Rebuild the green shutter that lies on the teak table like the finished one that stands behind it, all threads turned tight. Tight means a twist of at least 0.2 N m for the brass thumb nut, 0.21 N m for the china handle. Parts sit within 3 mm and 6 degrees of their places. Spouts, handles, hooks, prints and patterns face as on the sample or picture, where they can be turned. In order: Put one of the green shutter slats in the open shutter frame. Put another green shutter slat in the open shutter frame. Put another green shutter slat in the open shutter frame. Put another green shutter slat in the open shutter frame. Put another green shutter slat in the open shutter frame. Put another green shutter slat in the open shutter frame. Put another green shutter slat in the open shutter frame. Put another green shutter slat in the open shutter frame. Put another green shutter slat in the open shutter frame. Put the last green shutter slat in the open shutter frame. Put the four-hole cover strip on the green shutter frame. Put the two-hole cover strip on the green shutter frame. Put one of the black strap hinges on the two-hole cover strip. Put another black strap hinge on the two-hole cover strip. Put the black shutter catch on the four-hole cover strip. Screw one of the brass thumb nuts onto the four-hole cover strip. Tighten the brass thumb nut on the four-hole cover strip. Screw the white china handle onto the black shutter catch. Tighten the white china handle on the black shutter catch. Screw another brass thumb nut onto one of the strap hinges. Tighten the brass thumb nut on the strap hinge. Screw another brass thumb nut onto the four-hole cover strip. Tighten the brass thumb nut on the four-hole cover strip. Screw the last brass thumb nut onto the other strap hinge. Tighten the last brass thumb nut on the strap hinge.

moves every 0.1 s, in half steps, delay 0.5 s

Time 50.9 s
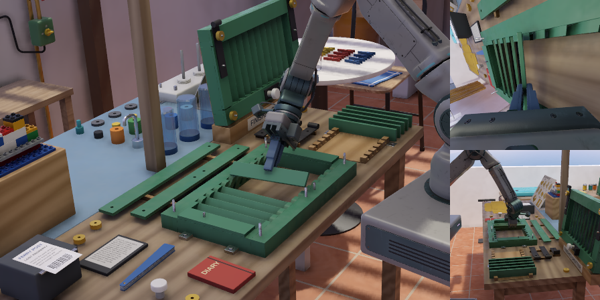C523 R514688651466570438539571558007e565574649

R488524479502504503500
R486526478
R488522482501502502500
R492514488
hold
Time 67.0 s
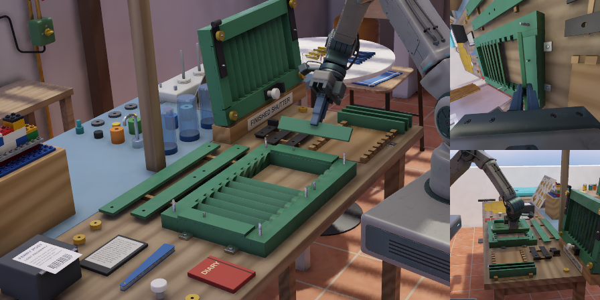C523 R544678689463573442541569560007e580575660

R479532471498496497500e477518501
R490520485
R497506495
hold
hold
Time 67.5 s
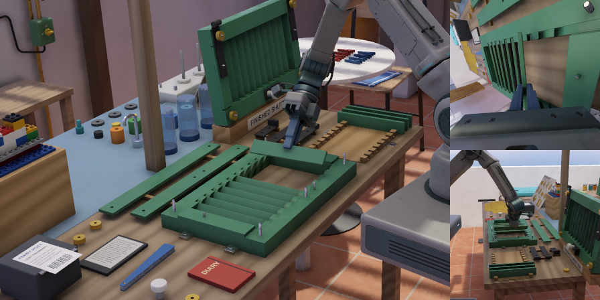C523 R526684668465571439540571558007e571574654

R496504498
R493510493
R489514491
R489514491501500502500
R491514489502504503500
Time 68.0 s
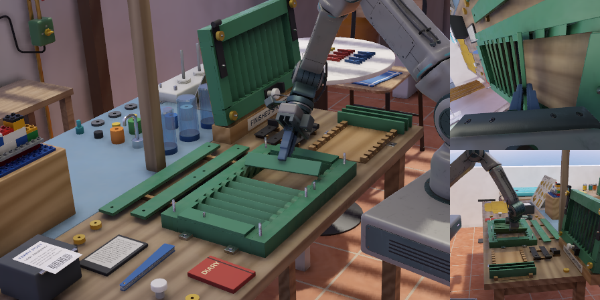C523 R523688664467571438540571558007e568576654

R494514487502506503500
R492518484502506503500
R488524479502504503500
R487526477
R488522482501502502500
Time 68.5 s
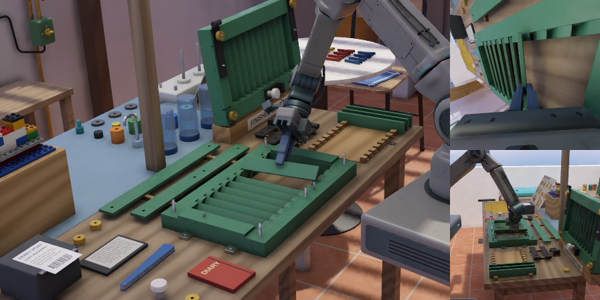C523 R521691663466571438540571559007e567577654

R493512490
hold
R500500500
hold
R500500500500500500511
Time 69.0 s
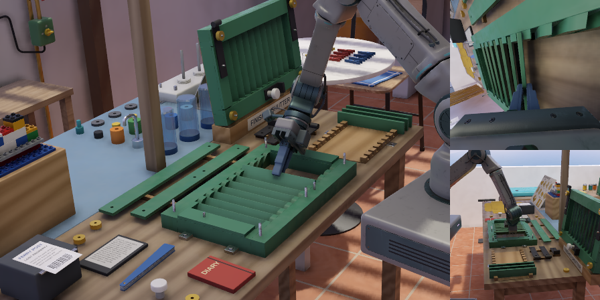C523 R519696658462571440540571558007e566578655

hold
hold
hold
hold
hold
R509484513
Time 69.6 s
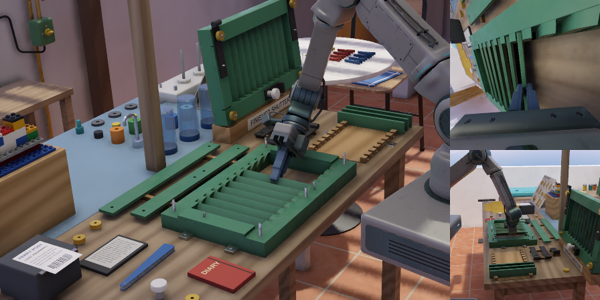C523 R518698657461571441540571558007e566579655

R518466524
R523440531
R525428534502500499500
R549440556510500493500
R576464582518498488500e526474488
R591486598523500485500e521488498
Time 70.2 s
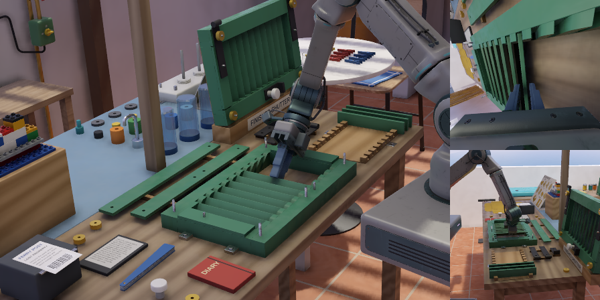C523 R519696658461571441540571558018e566579655

R595498600522500483500e517496508
R596504602524500482500e518502512
R597504604525500483500e517504515
R596502602525500483500
R596502602525500483500
